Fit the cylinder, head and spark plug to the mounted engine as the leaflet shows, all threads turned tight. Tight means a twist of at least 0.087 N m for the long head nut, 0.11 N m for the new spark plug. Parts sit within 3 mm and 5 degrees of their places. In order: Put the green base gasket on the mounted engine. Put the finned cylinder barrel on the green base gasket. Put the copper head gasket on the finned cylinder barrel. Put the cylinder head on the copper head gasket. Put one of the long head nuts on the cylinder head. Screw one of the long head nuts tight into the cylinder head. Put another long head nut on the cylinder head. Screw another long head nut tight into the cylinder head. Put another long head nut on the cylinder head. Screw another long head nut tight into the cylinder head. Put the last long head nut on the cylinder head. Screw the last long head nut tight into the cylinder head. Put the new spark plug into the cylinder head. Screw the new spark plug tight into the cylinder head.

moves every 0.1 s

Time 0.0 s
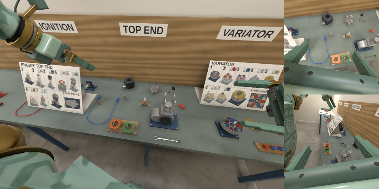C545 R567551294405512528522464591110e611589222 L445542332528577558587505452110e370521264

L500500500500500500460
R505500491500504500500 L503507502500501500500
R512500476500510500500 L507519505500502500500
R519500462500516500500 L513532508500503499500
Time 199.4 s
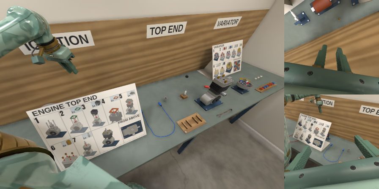C545 R581552268423512563556464575110e605598188 L412568357506597524403500524024e375537285

B491513496
B493511497
B494509497
B496507498
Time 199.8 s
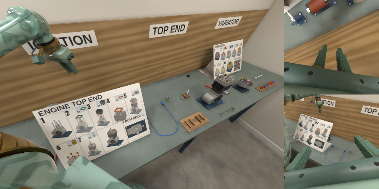C545 R581552268423512563556464575110e605598188 L412568357506597524403500524024e375537285

B497505499
hold
hold
hold
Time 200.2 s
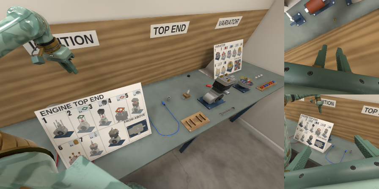C545 R581552268423512563556464575110e605598188 L412568357506597524403500524024e375537285

hold
hold
L499518499
L498537498
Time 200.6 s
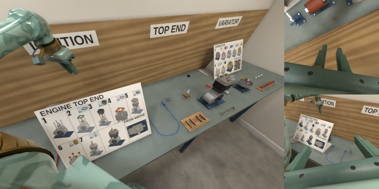C545 R581552268423512563556464575110e605598188 L412571357506597524403500524024e375537285

L497543497500499500500
L498543497
L498543498
L498542498
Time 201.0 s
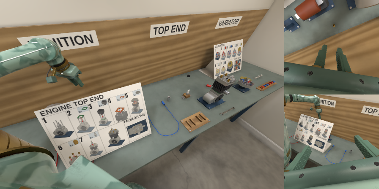C545 R581552268423512563556464575110e605598188 L411590356505597524403499523024e373538281

L498542499
L499541499500499499500
L499539500
L499534500
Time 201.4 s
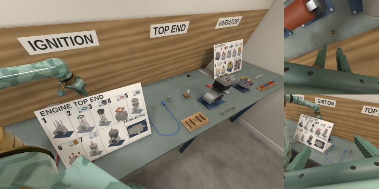C545 R581552268423512563556464575110e605598188 L411606356505597523403500522024e374539282

L499520500
hold
hold
hold
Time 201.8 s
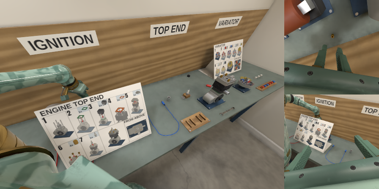C545 R581552268423512563556464575110e605598188 L410614356506597524403500522024e374539283

hold
hold
L500513501
L500526502500501500500
L500531504500502500500
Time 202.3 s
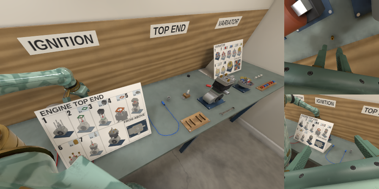C545 R581552268423512563556464575110e605598188 L410619357506597524403500523024e375540285

L499531504
L501529505
L502527506
L501522505
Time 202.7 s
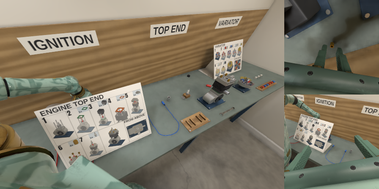C545 R581552268423512563556464575110e605598188 L411633360506597523403500524024e379543292

L501516503
L501508502
hold
hold
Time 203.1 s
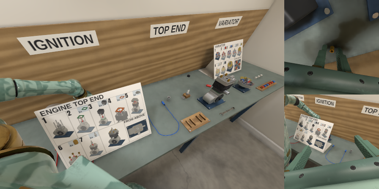C545 R581552268423512563556464575110e605598188 L411637361506597524403500524024e380544294

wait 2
L500500500500501500476
hold
L500500499500500500500
hold
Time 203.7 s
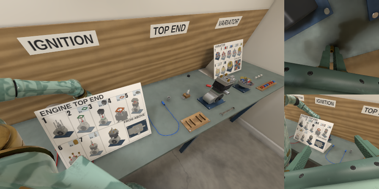C545 R581552268423512563556464575110e605598188 L411637361506597524403500525009e380544294

hold
hold
L499487497
L498473495
L498462492
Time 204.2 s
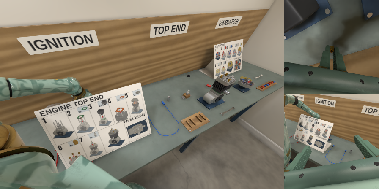C545 R581552268423512563556464575110e605598187 L410631359506597524403500525009e378543291

L498458490
L498453488
L498449487
L502446486
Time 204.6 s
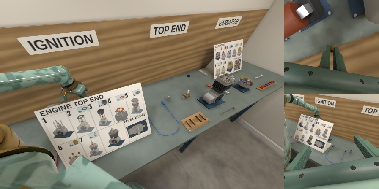C545 R581552268423511563556464575110e605598188 L410614355506597524403500525009e373538281

L508444486500499500500
L515444486500497500500
L520445485499495500500e500500500
L526448485499492500500
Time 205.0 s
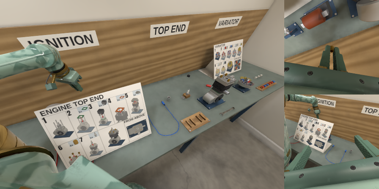C545 R581552268423511563556464575110e605598188 L416587348505597524402500520009e371536276

L532451486499489500500
L538456486499486500500
L542460487499485500500
L547465487500484500500
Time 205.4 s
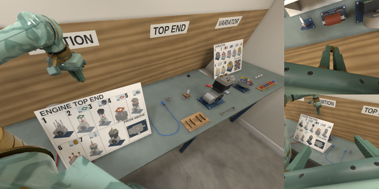C545 R581552268423512563556464575110e605598188 L431567342500597524400500501009e376536288

L551470487500484500500
L554476487500485499500e538485548
Re499498498 L554481488500487499500e539472539
Re501499499 L547488489500491500500e535470528
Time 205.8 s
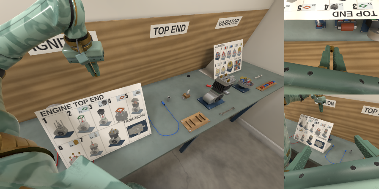C545 R581552268423512563556464575110e605598187 L451558337495597524402500481009e392530308

L538494491499495500500e529475519
L522497495e516487510
L508499498e505496503
L500500499500500499500
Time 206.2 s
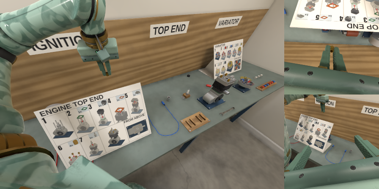C545 R581552268423512563556464575110e605598187 L465555334493597522403499474009e400523313

hold
hold
B501498500
B503495501
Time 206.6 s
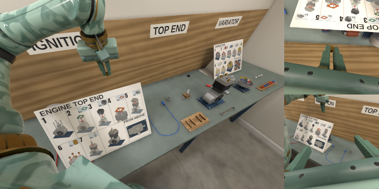C545 R581552268423512563556464575110e605598187 L464555334494597522403500474009e400523313

B505491503
B507487504
B509484504
B512481505
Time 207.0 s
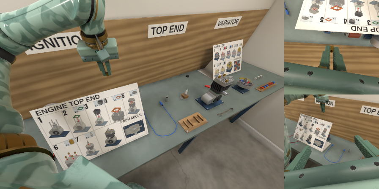C545 R581552268423512563556464575110e606598188 L464555334494597522403500474009e401523313

B514477507
B515473508
B517470508
B519468509
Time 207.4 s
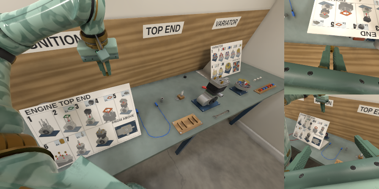C545 R581552268423512563556464575110e607598188 L464555334494597522403500474009e402523313

B521465510
B522462510
B524459511
B525456512
